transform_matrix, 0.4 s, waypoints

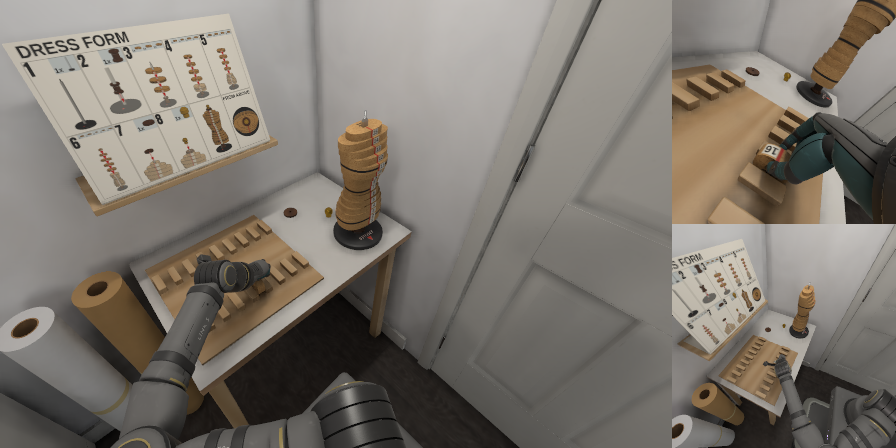R 516 -120 51, 34 -1 -94, -4 -100 0, 7, tips 13 26 104, 13 53 105, 5 36 60. Base. Camera -1 100 721, 52 -53 -67, -71 -71 0
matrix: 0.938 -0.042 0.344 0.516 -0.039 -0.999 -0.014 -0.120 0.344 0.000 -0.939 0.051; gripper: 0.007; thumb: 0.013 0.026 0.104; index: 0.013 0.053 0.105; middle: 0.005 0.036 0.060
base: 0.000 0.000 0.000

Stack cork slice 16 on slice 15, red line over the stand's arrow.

matrix: 0.903 -0.115 0.415 0.519 -0.135 -0.991 0.020 -0.122 0.408 -0.074 -0.910 0.100; gripper: 0.000; thumb: 0.014 0.040 0.100; index: 0.015 0.039 0.101; middle: 0.006 0.036 0.056
